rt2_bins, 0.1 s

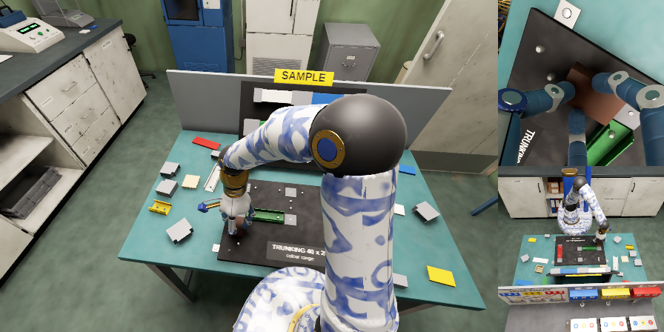R 320 240 911, -21 -1 -98, 98 -4 -21, 27, tips 0 -15 145, 22 8 147, -24 9 147. Base. Camera 17 161 1551, 65 8 -76, 12 -99 0

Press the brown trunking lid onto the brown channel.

0 128 128 128 128 128 128 234 128 129 128 128 128 128 129 128 127 128 128 128
